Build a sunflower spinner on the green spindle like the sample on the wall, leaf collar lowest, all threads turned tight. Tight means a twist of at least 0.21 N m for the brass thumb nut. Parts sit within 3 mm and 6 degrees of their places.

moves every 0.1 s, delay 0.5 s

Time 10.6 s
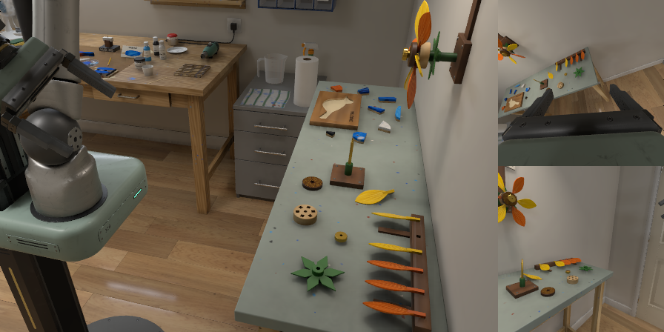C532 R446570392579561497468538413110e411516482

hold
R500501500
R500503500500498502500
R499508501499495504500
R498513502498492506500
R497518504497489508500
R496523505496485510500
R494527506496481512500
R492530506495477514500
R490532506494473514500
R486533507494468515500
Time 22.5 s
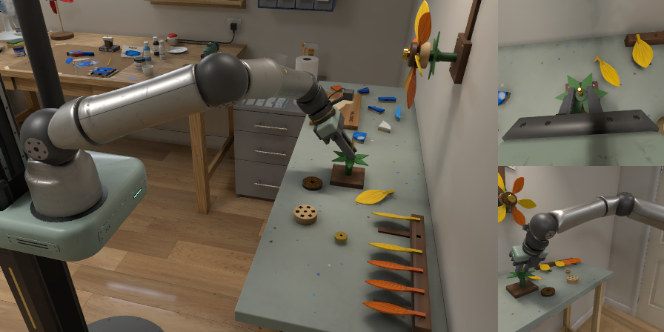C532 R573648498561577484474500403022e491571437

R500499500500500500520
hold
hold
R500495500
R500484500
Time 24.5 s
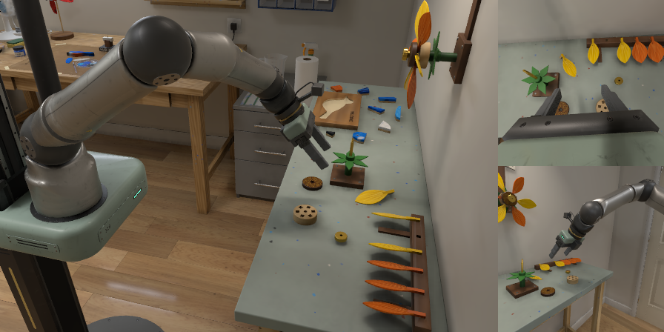C532 R548633468563577487480500402078e470548408

R498510498
hold
R500500500
hold
R502505499
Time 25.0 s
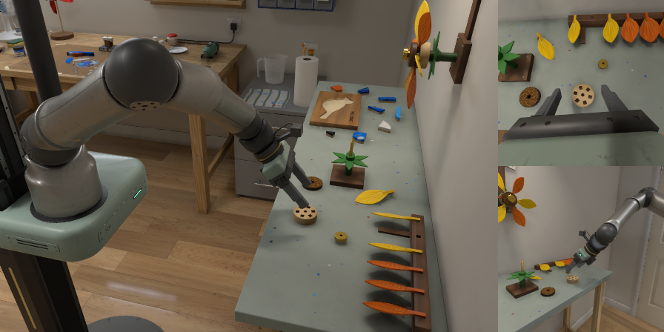C532 R537650455562577488481500402078e466553396

R505513499
R506518500
R504520500
R502519500e509517497
R501514500
R500508500
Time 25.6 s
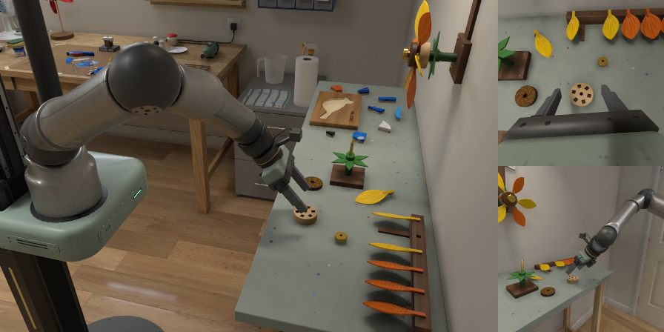C532 R537653455562577488481500402078e467555395

R499503501
hold
R500500500
hold
R500500500500500500460
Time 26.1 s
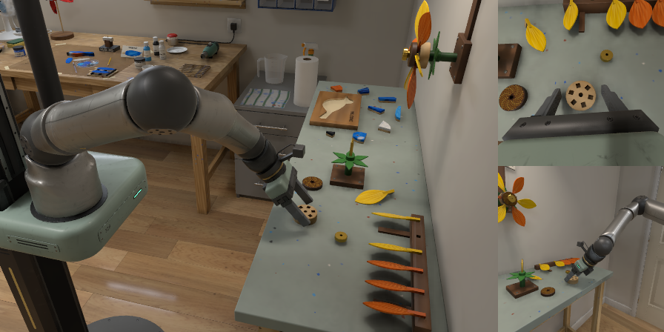C532 R539662454562577488481500402078e472563395

R500500500500500500460
R500500500500500500460
R500500500500500500490
R500495500500499500490
R501486501500499500490
R507475508500497500500e493483504
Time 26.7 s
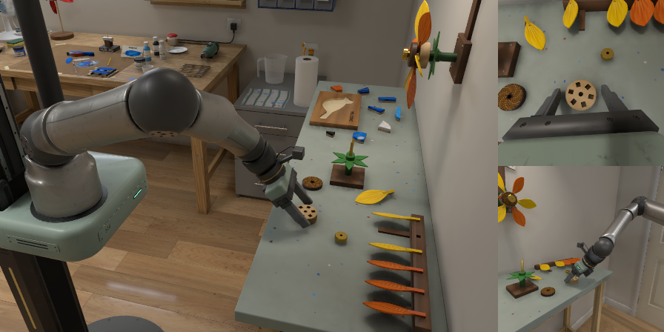C532 R539663455562577488481500402070e472564395

R516466520500493500500e494481509
R522464529500489500500e497482513
R525465534500486500500e500485515
R528468535500484500500e502490514
R529471536500483500500e505496514
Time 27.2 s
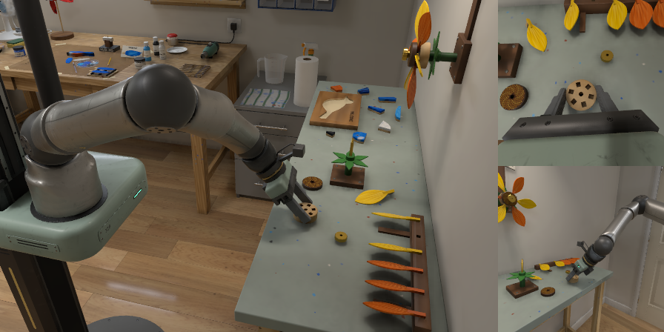C532 R539660455562577489482500402056e471561395

R529472537501483500500e508500514
R529474538501484500500e512505514
R530477539500485499500e516511516
R531480540500486499500e519516520
R527488535500488500500e519518519
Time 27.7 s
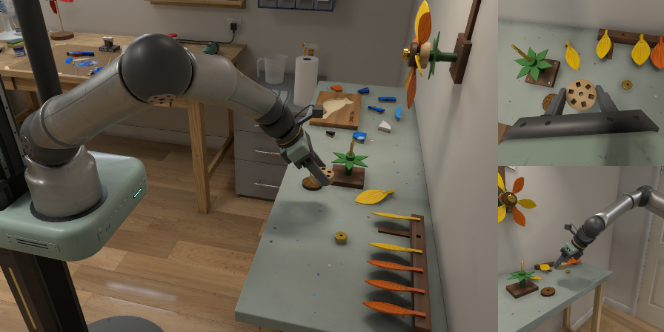C532 R551642470563578502504500400056e470553402

R520500526500492500500e517518516
R512506515500496499500
R505504506
hold
hold
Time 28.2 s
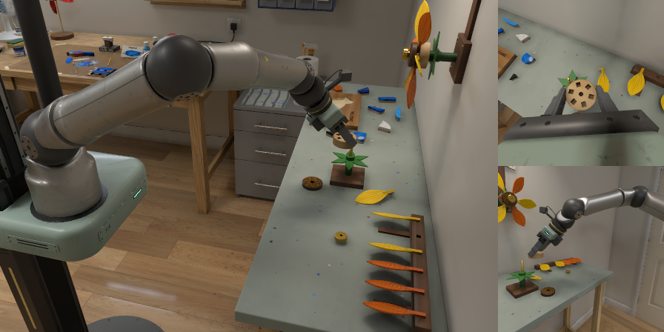C532 R567628492560578521533500405056e478557412

hold
R500503500
R501506500
R501509500
R500510500
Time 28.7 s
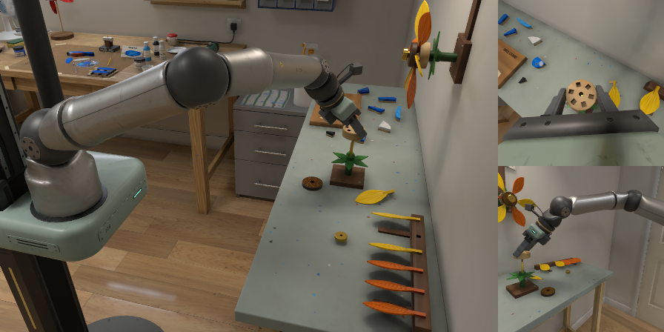C532 R573629499558577525540500408056e483562417

R499511500
R500510500
R500506500
hold
hold
hold
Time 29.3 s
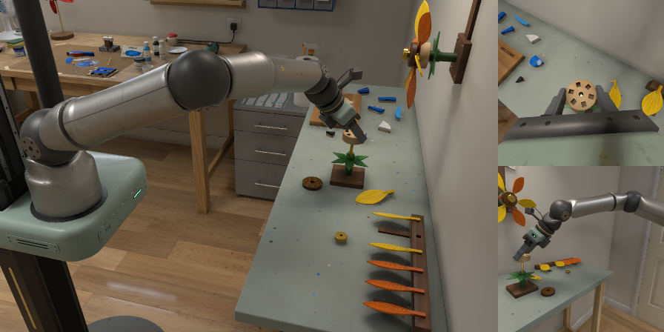C532 R573633499558577525540500408056e483564417

R500505500
R500510500
R500515501
R500517500e504510499
R500515500
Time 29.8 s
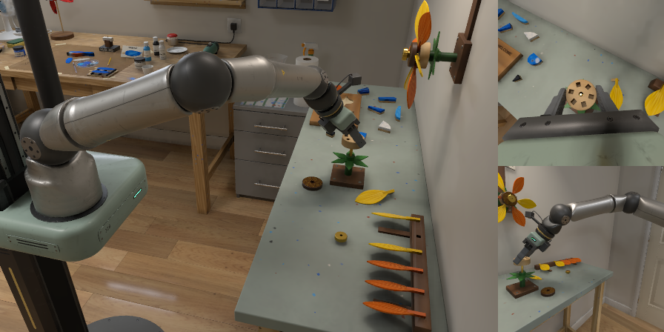C532 R573635499558577525540500408056e484565417

R500510500
R500505500
hold
hold
R500500500500500500516
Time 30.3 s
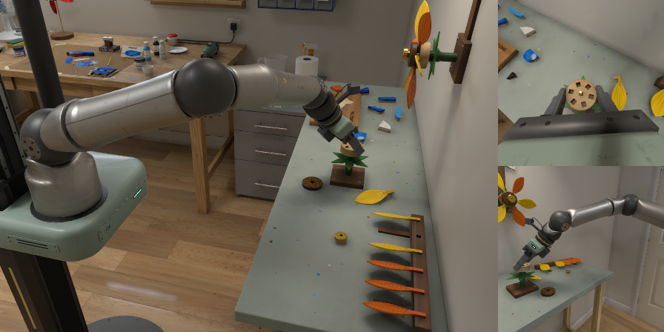C532 R573642499558577525540500408056e485567418

hold
hold
hold
R500499500
R500491500
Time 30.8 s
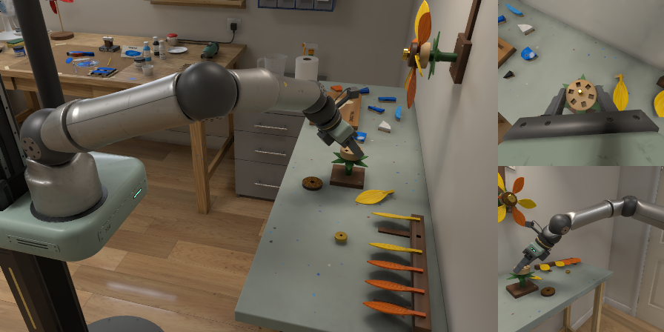C532 R573644499558577525540500408057e486569418

R501480498
R504467490500501500500e492487493
R507459481500502500500e489485489
R511461472500503500500e489488486
R515471465500504500500
R516495462500505500500
R515519465500505500500
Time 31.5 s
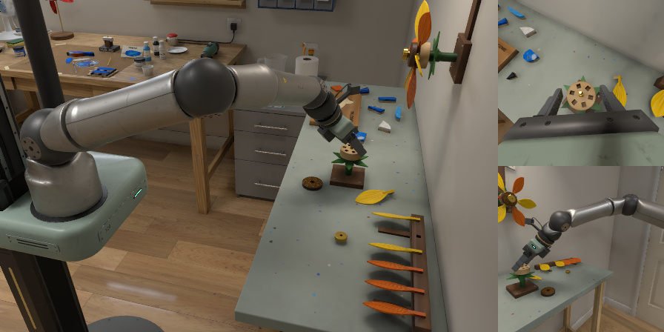C532 R573640499558577525540500408072e485566417

R511538475500505500500e504517492
R507547484500505499500e508520497
R503552491500505499500e510522500
R502551495500504499500
R501542498500503500500
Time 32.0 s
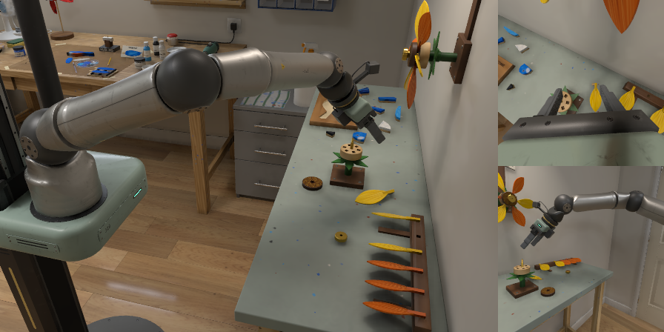C532 R580624483560577521534500406072e480562410

R500531499500502500500
R499516499
R499505500
hold
hold
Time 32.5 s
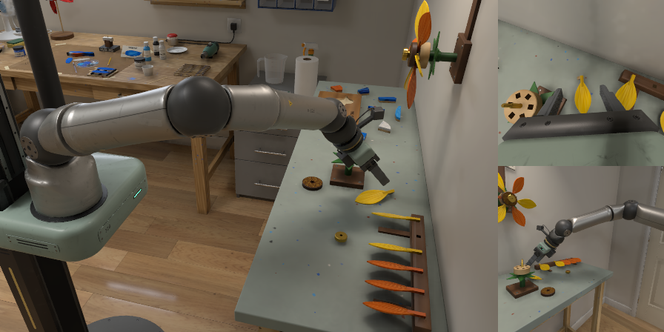C532 R584649475562577516525500403072e484573409

R501507500500500500488e502507499
R501513500e503511499
R500514500
R500510500
R500508500
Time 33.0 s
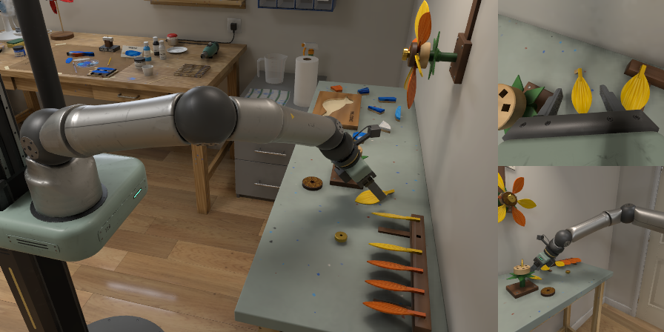C532 R583658474562577515524500403072e486576410

R500507500
hold
hold
R500501500500500500460
R500501500500500500460
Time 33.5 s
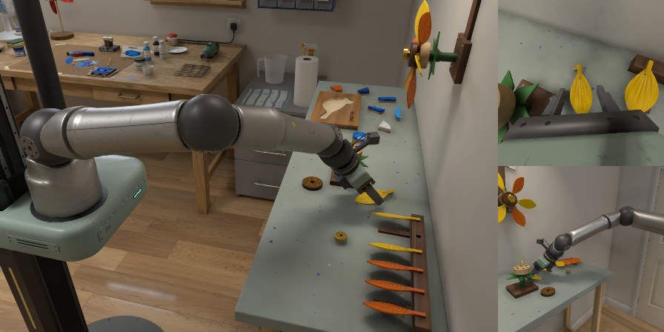C532 R584663474562577515524500403060e487580410

R500501500500500500460
R500501500500500500490
R500499500500500500490
R500489500499500500490
R499475501497499500500e496483502
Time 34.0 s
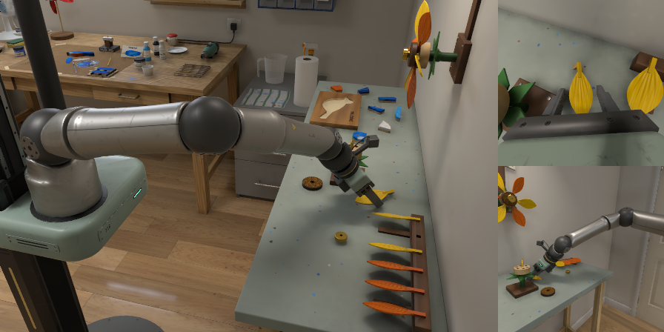C532 R584665474563576515524500403046e487581410

R494462504491496499500e493473505
R489456506487494497500e490464509
R485457508485493496500e489462513
R483462509483493497500e489465515
R482466510483493497500
R479468512484492497500
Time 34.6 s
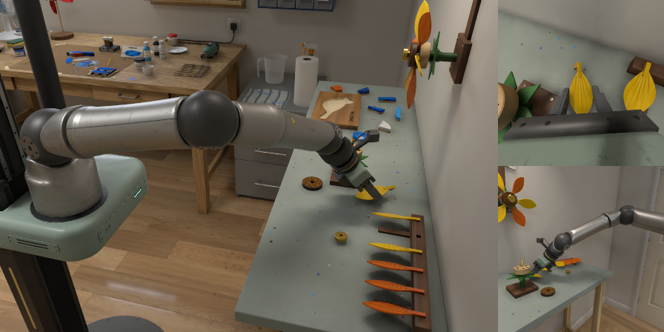C532 R583659475563577514524498403044e486577410

R476472512484492497500
R473477514484493497500e487474517
R469490516484493496500e491481517
R469505516485493496500e497489519
R479518511488495498500e504500516
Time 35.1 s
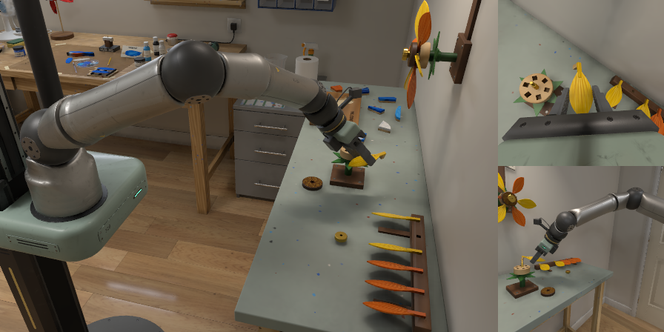C532 R575637479567575501536469412044e480558417

R491523505492497499500e509509511
R498516501
R499505500
hold
hold
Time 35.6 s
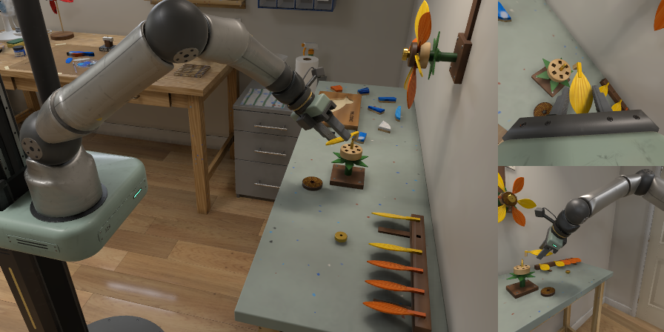C532 R560629487573568489544442431044e475545426

R500503500
R500506500
R500506500
R500504500
R499504501
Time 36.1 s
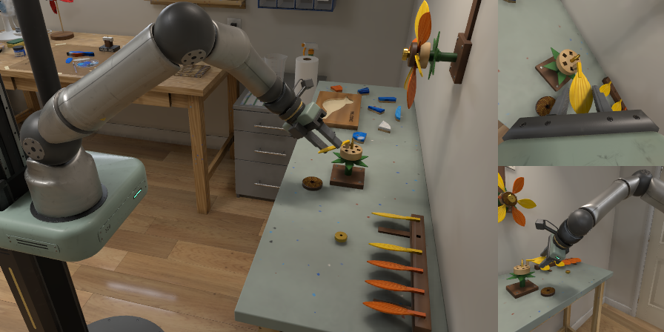C532 R557636488574566486545437437044e477548429

R500504501
R500503500
hold
hold
hold
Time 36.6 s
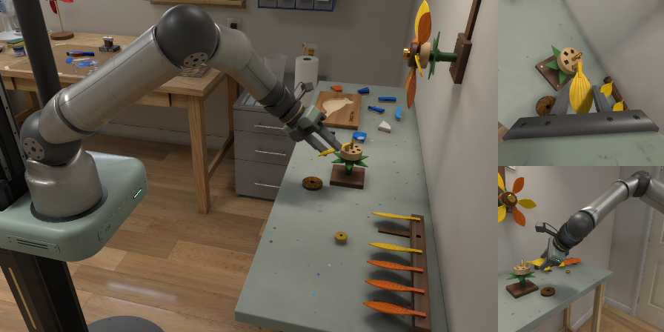C532 R557638488574566486545437437044e478549430

R500503500
R500506501
R500506501
R500505500
hold
